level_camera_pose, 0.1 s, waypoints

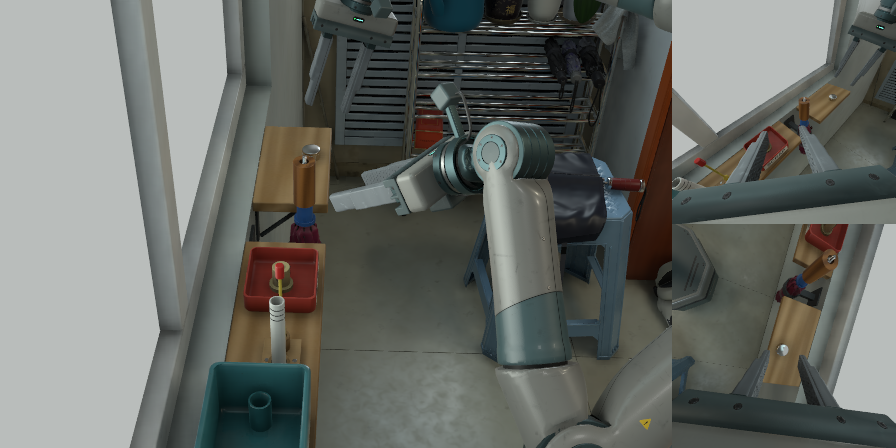R -1 719 1272, -28 95 -14, -95 -30 -11, 52. L 39 662 934, -64 57 52, 63 0 77, 56. Camera 831, 1 61 79, 100 -2 0
R500680568472595486405470489052 L510665483436557552563500577056

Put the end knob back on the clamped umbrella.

R494688567495600498421495439052 L514661470436557552563501577056
